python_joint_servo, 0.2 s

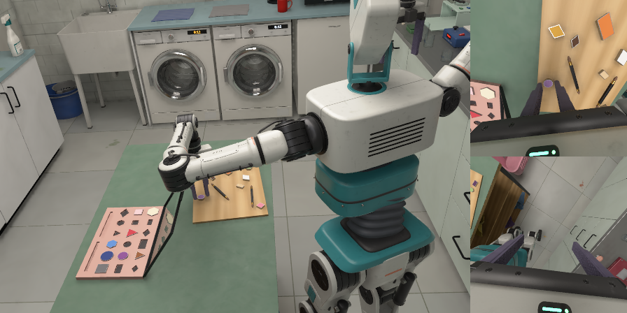R joints -2 131 36 106 -41 102 -144, 314 -307 392, 0 0 -100, 0 -100 0, 128. L joints 50 73 -56 101 83 -99 22, 365 429 31, -21 1 -98, -5 -100 0, 33. Torso joints 396. Base. Camera -816 691 963, 79 -27 -55, -37 -92 -8
right.servo_j([-0.034, 2.281, 0.624, 1.855, -0.707, 1.787, -2.508])
right.gripper.move(0.128)
left.servo_j([0.879, 1.277, -0.984, 1.758, 1.451, -1.720, 0.381])
left.gripper.move(0.033)
torso.move(0.396)
base.move(0.000, 0.000, 0.000)

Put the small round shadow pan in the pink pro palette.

left.servo_j([0.869, 1.278, -0.987, 1.757, 1.447, -1.706, 0.378])
